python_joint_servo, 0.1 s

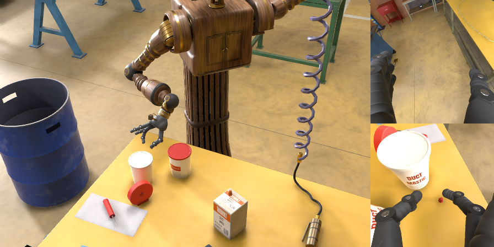R joints -35 33 134 157 86 -12, 332 -468 134, 38 -66 -64, -84 -54 6, 34, tips 0 -27 145, 23 103 129, 0 25 146, -23 103 129. L joints 37 106 112 -116 89 -57, 454 635 713, 60 62 -50, 54 -78 -33, 126, tips 0 76 145, 23 -74 147, 0 -74 147, -23 -74 147. Torso joints 923. Camera 1876 -723 1493, -75 22 -63, 31 95 -4
right.servo_j([-0.619, 0.569, 2.340, 2.733, 1.504, -0.212])
right.gripper.move(0.034)
right.move_thumb(0.000, -0.027, 0.145)
right.move_index(0.023, 0.103, 0.129)
right.move_middle(0.000, 0.025, 0.146)
right.move_ring(-0.023, 0.103, 0.129)
left.servo_j([0.652, 1.845, 1.948, -2.017, 1.552, -0.993])
left.gripper.move(0.126)
left.move_thumb(0.000, 0.076, 0.145)
left.move_index(0.023, -0.074, 0.147)
left.move_middle(0.000, -0.074, 0.147)
left.move_ring(-0.023, -0.074, 0.147)
torso.move(0.923)

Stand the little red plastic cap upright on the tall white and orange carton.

right.servo_j([-0.591, 0.497, 2.248, 2.732, 1.520, -0.204])
right.gripper.move(0.035)
right.move_ring(-0.023, 0.103, 0.128)
left.servo_j([0.654, 1.845, 1.951, -2.017, 1.553, -0.992])
